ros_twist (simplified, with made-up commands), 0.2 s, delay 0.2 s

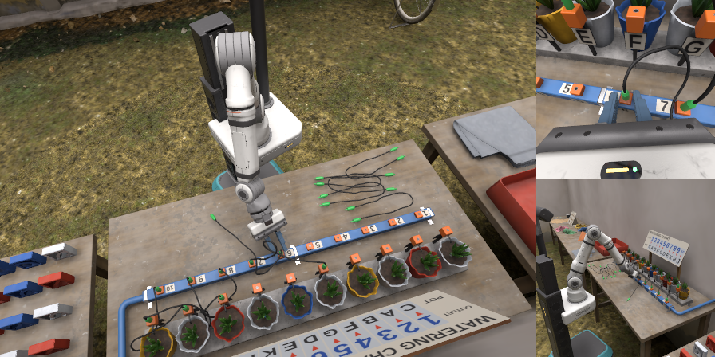R 563 -211 65, 73 -4 -68, -6 -100 0, 24. Base. Camera 802 -364 969, -45 26 -85, 56 83 -5

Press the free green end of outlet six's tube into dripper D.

twist: {linear: {x: -0.107, y: -0.002, z: 0.036}, angular: {x: 0.05, y: 0.18, z: 0.00}}
gripper: {position: 0.024}
cmd_vel: {linear: {x: 0.000, y: 0.000}, angular: {z: 0.00}}
